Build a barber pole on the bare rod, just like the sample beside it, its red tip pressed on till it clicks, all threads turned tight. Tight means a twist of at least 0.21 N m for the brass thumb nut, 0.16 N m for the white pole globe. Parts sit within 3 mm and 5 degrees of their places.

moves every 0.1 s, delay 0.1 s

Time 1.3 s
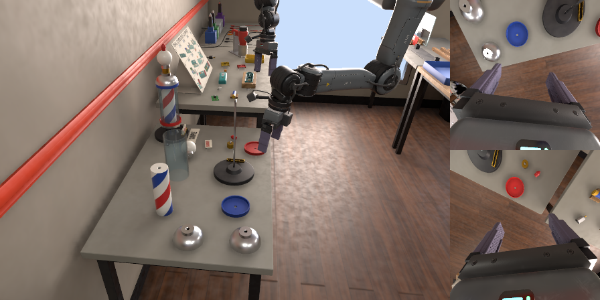C532 R543617603497599487450509586094e580532673 L537633480486599502550506586094e628588513

hold
R497504501500501502500 L500500501499504501500
R491509502500503504500 L501499502499509501500
R482518504500506508500 L503499505497518502500
R472527505500509513500 L503498507495529504500
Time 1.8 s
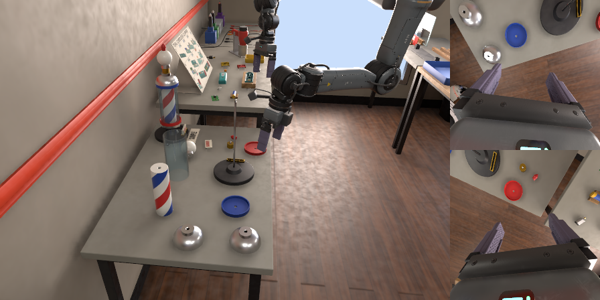C532 R539621604489599488454506588094e581534673 L537632481484599501563509577094e629588515

R468533506499510516500 L504499509494535505500
R466534506498511518500 L503499509493537506500
R464531504498512518500 L504499508492538506500
R465529503497512518500 L504498508492539505500
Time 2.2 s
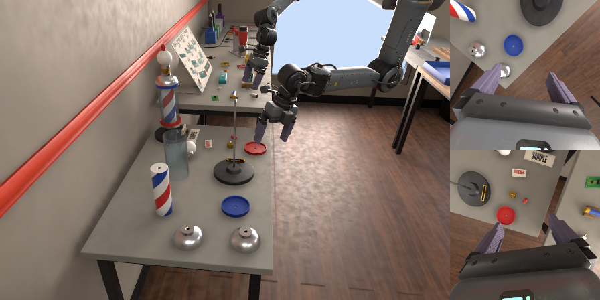C532 R524635606464593490469498595094e585542673 L539632485477597502593522531094e634588521

R465528500496511519500 L503497508491538505500
R466529499496510519500 L503498509490537506500
R469527498496509518500 L505499509489537506500
R473524498496508515500 L504498509489536506500
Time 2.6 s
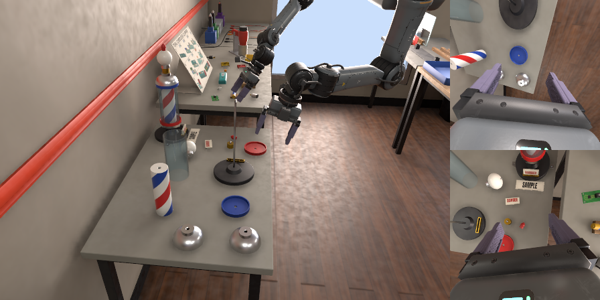C532 R509648606439579493485497599094e588551666 L541631489470595502591530471094e638587524

R478519499497506512500 L503497510489536506500
R484514499498504509500 L504498510488536506500e508501495
R491509499498502506500 L504498509487536506500e512502486
R496505498 L504498507486536506500e515501481
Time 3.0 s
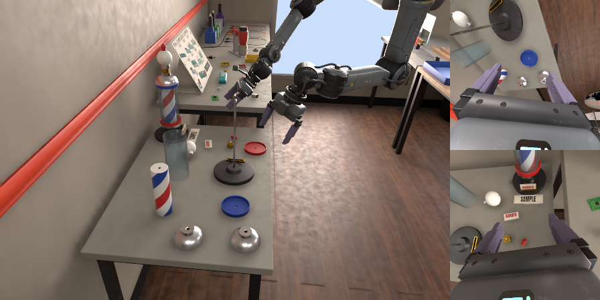C532 R502655605429570494492500600094e589557658 L542630493462593503557526422094e643588522

R498502500 L503499509485536506500e517501473
L503499509485535506500e520500463
L504498508484535506500e521496456
L504497509483535506500
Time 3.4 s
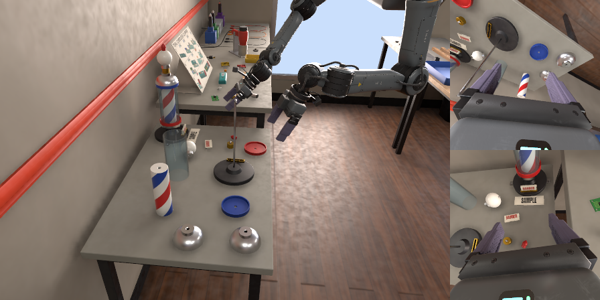C532 R501655605428570494492500600094e589557657 L544629497456590503505506400094e652587506

L504498509483535507500
L504498509483534507500
L504497510482534507500
L504498510481534507500
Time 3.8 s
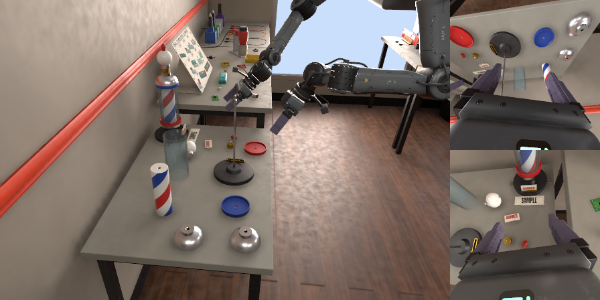C532 R501655605428570494492500600094e589557657 L546628501449586504454477414094e659580482

L504498509480533507500
L504498508479533507500
L503497509479532507500
L503497508478532507500
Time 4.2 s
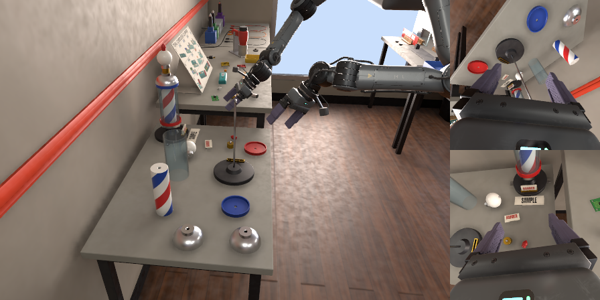C532 R501655605428570494492500600094e589557657 L547627505443582505424450458094e658570463

L504497509477532507500
L504498509477531507500e488481476
L504498509477531507500e487484481
L504497510476531508500
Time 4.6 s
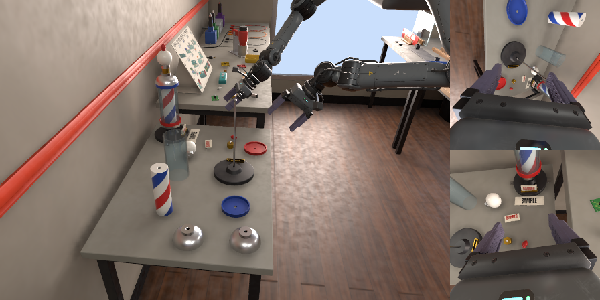C532 R501655605428570494492500600094e589557657 L549626509437577506424437517094e652561451

L504497510475530508500
L504498509475528507500
L504497508474528507500
L504497508474528508500
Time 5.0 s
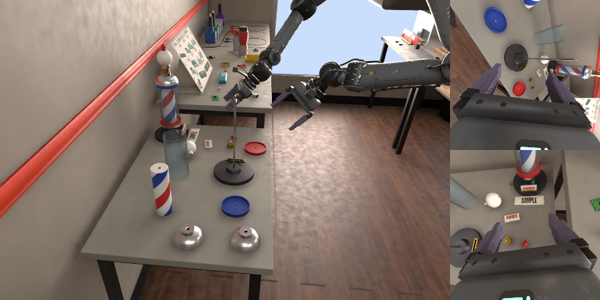C532 R501655605428570494492500600094e589557657 L551625513431572506450447569094e646557447

L503498508473527508500
L503498509473527507500
L504498509475525507500
L503498507477521506500
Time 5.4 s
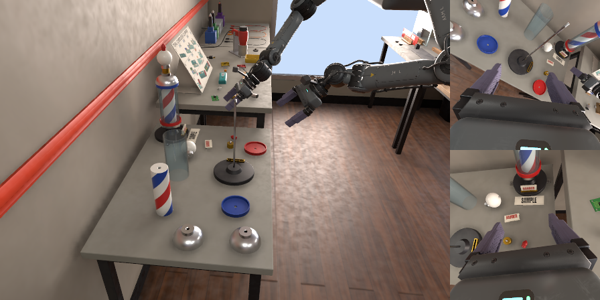C532 R501655605428570494492500600094e589557657 L553624517426567507489478597094e643557447

R500500500 L503498506482516505500
L502499504487511504500
L501500502492507502500
L500500502496504501500
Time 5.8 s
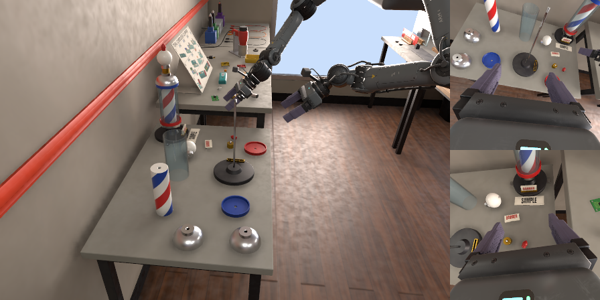C532 R501655605428570494492500600094e589557657 L554623519424564507508499600094e642559448

hold
hold
hold
B504504500
B513513500
